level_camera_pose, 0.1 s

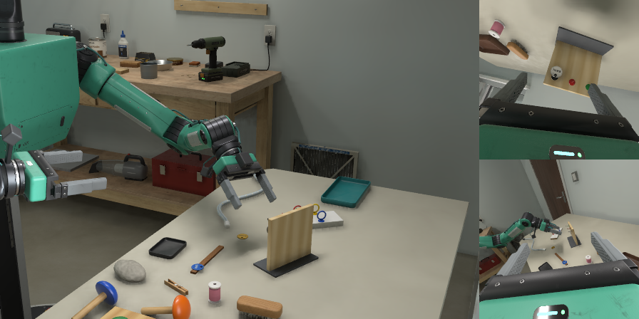R -278 376 1026, 81 9 58, 56 15 -81, 110. L 45 556 1318, 46 65 -61, 72 13 68, 110. Camera 707, 1 32 95, 100 -2 0
R430594506581509558556515419110 L511639580546565439572513568110

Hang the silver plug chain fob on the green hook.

R431594507581509557556515418110 L510638576549564441576502565110
